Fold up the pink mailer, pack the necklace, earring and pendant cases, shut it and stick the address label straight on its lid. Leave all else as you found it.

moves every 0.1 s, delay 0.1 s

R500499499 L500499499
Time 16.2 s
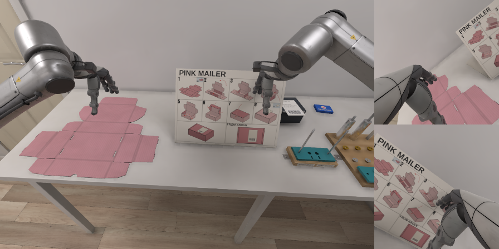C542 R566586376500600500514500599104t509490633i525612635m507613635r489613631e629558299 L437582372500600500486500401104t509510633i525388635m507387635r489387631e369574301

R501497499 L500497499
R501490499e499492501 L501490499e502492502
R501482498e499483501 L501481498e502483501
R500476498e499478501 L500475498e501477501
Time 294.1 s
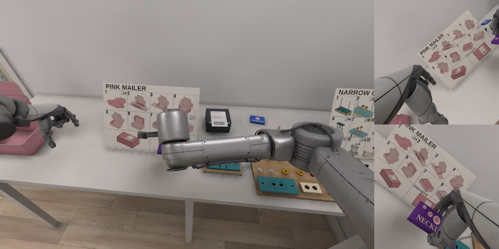C542 R493625357500600500509500600050t513516634i525581635m507582635r489582631e579581320 L399607358501600503472503404058t510500634i516398635m507453580r489456571e351576255

Rt498514498 B498523501
Rt498514498 B498528501
Rt498514498i499492499 B498532501
Rt498514498 B497535501
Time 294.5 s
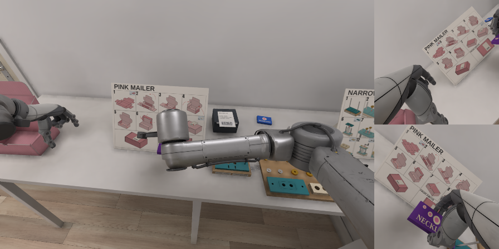C542 R492625357500600500509500600050t513516634i525581635m507582635r489582631e579581320 L399607358501600503472503404058t510500634i516398635m507453580r489456571e351576255

Rt498514498 B497539501
R501499498t497514498 B497543501
Rt497514498 B496547501
Rt497514498 B496550501
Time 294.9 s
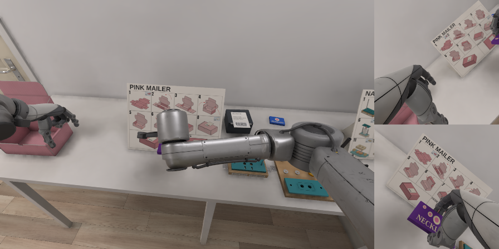C542 R493625357500600500509500600050t513516634i525581635m507582635r489582631e576581320 L399607358501600503472503404058t510500634i516398635m507453580r489456571e349576255

Rt497514498 B496552502
Rt497514498 B496555502
Rt497514498 B495558501
Rt497514498 B495560501
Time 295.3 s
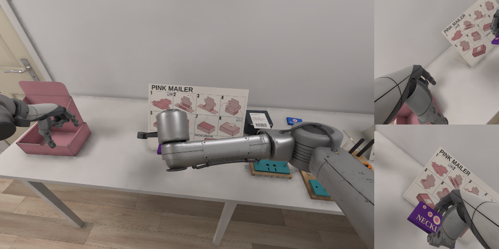C542 R493625357500600500509500600050t513516634i525581635m507582635r489582631e579581320 L399607358501600503472503404058t510500634i516398635m507453580r489456571e352576255

Rt497514498 B495561502
Rt497514498 B495562502
Rt497514498 B495564502
Rt497514498 B495565502
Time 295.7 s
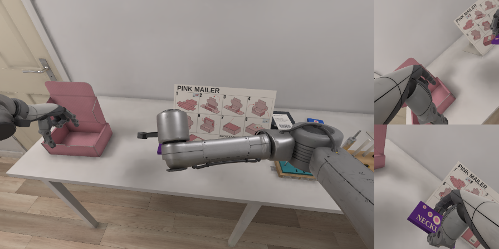C542 R493625357500600500509500600050t513516634i525581635m507582635r489582631e579581320 L399607358501600503472503404058t510500634i516398635m507453580r489456571e352576255

Rt497514498 B495565502
Rt497514498 B495564502
Rt497514498 B495565502
Rt497514498 B495564501
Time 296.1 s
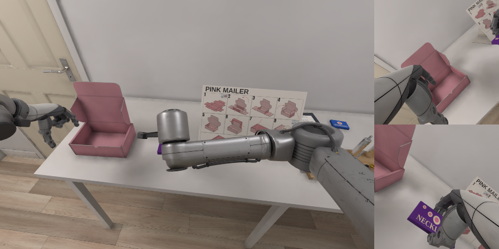C542 R493625357500600500509500600050t513516634i525581635m507582635r489582631e580581320 L400607358501600503472503404058t510500634i516398635m507453580r489456571e352576255

Rt497514498 B495563501
Rt497514498 B496561502
Rt497514498 B496559502
Rt497514498 B496557502
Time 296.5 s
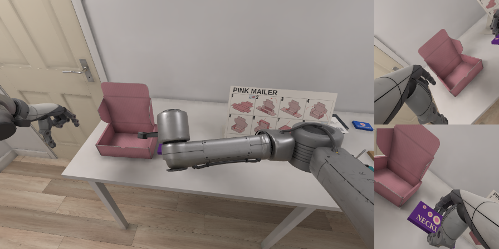C542 R493625357500600500509500600050t513516634i525581635m507582635r489582631e580581320 L400607358501600503472503404058t510500634i516398635m507453580r489456571e352576256

Rt497514498 B495555501
Rt497514498 B496551501
Rt497514498 B496548502
Rt497514498 B496546502
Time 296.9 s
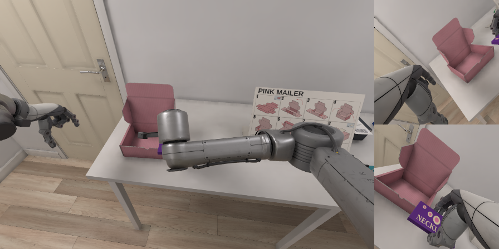C542 R493625357500600500509500600050t513516634i525581635m507582635r489582631e580581320 L400607358501600503472503404058t510500634i516398635m507453580r489456571e353576255

Rt497514498 B497543501
Rt497514498 B497539501
Rt497514498 B497534501
Rt497514498 B498530501
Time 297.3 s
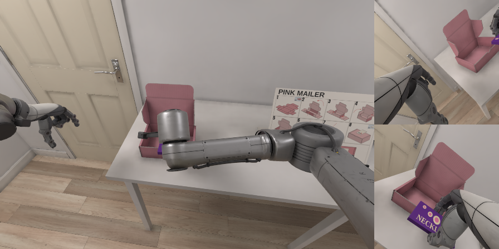C542 R493625357500600500509500600050t513516634i525581635m507582635r489582631e580581320 L400607358501600503472503404058t510500634i516398635m507453580r489456571e353576255

Rt497514498 B498526501
Rt497514498 B498522500
Rt497514498 B499517500
Rt497514498 B499512500
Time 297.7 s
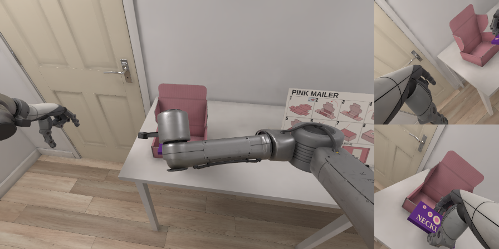C542 R493625357500600500509500600050t513516634i525581635m507582635r489582631e580581320 L400607358501600503472503404058t510500634i516398635m507453580r489456571e352576256

Rt497514498 B499508500
Rt496514498
Rt496514498
Rt496514498
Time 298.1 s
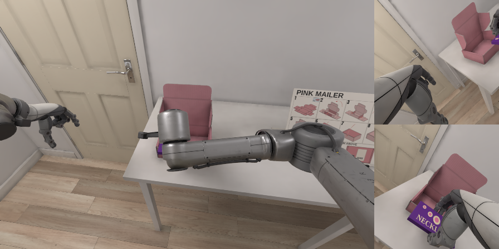C542 R493625357500600500509500600050t513516634i525581635m507582635r489582631e580581320 L400607358501600503472503404058t510500634i516398635m507453580r489456571e353576256

Rt496514498
Rt496514498
Rt496514498
Rt496514498
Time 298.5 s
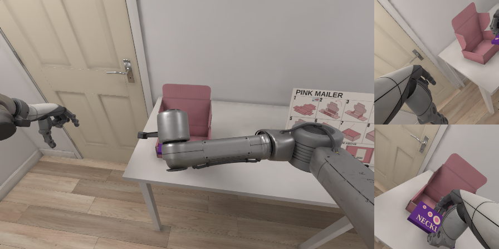C542 R493625357500600500509500600050t513515634i525581635m507582635r489582631e579581320 L400607358501600503472503404058t510500634i516398635m507453580r489456571e352576255

Rt496514498
Rt496514498
Rt496514498r501498500
R502500500t496514498
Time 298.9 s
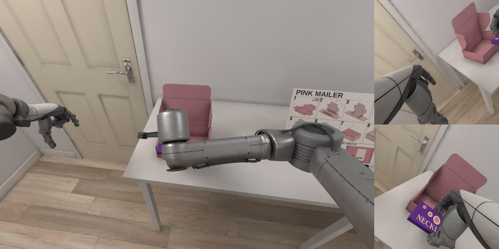C542 R493625357500600500509500600050t513515634i525581635m507582635r489582631e579581320 L400607358501600503472503404058t510500634i516398635m507453580r489456571e352576255

R506505508t496514498
R511510517t496514498
R513513521t496514498
R512512520t496514498
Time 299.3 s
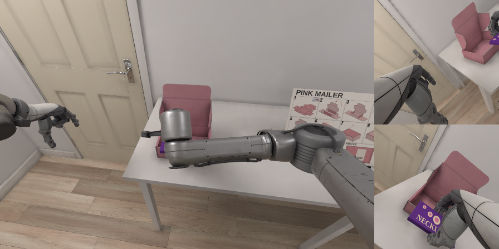C542 R495627361500600500509500600050t513515634i525581635m507582635r490582632e581582319 L400607358501600503472503404058t510500634i516398635m507453580r489456571e352576256

R508507511t496514498
Rt496514498
R501499499t496514498
Rt496514498
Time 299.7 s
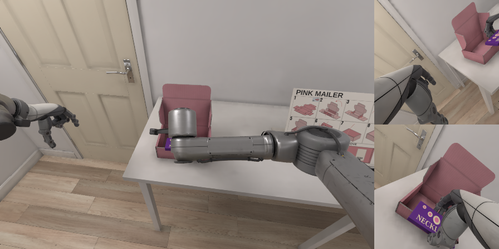C542 R498631367500600500509500600050t513515634i525581635m507582635r490582632e583583318 L399607358501600503472503404058t510500634i516398635m507453580r489456571e352576255

R501499502t496514498
R503501516500501500500t496514498e496495503
R505504531t496514498e493494504
R505511536t496514498e492498502
